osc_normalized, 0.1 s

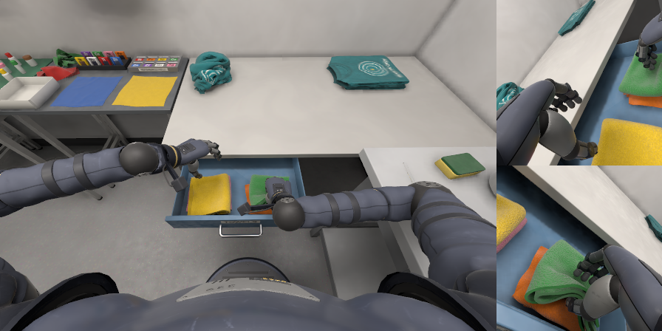R 386 -75 791, 11 0 -99, 99 0 11, 34, tips 15 22 124, 21 71 126, 4 71 125, -13 72 122, -27 74 110. L 450 128 889, 16 -14 -98, -73 65 -21, 68, tips 15 -5 125, 21 -88 125, 4 -88 125, -13 -89 122, -27 -87 110. Base. Head 0 56. Camera 121 0 1375, 56 0 -83, 0 -100 0

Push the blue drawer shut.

[-0.003, -0.001, 0.024, 0.001, 0.016, 0.000, 0.09, 0.000, -0.022, 0.000, 0.000, 0.023, -0.001, 0.000, 0.020, 0.001, 0.000, 0.023, 0.000, 0.000, 0.014, 0.000, 0.000, 0.000, 0.000, 0.000, 0.000, 0.000, -0.42, 0.000, 0.000, 0.000, 0.000, 0.000, 0.000, 0.000, 0.000, 0.000, 0.000, 0.000, 0.000, 0.000, 0.000, 0.000, 0.000, 0.000, 0.000, 0.000, 0.000]
